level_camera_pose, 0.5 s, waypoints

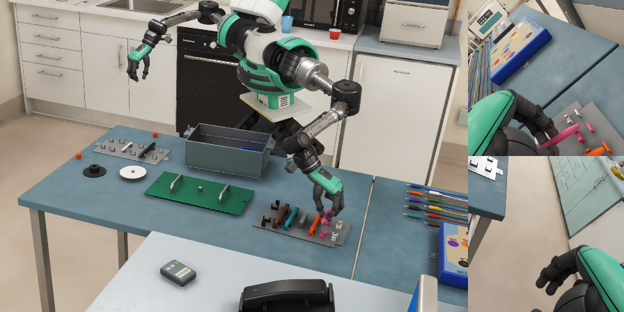R -351 778 2245, 1 100 0, -74 0 -67, 25, tips 15 27 125, 24 67 126, 6 66 125, -10 40 66, -21 39 60. L 313 844 1348, 6 100 -3, -91 6 40, 5, tips 15 -37 124, 24 -56 125, 6 -56 125, -10 -43 56, -22 -42 51. Base. Camera 1750, 3 45 89, 100 -6 0
R412694811501600500426500433025t500500500i500500500m500500500r500500500l500500500 L578711587506600497409506540005t500500500i500500500m500500500r500500500l500500500 B500500500

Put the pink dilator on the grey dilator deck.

R412694811501600500426500433026i500501500 L579714586506600497409507540000t501489497i498505499m500505498r500501500
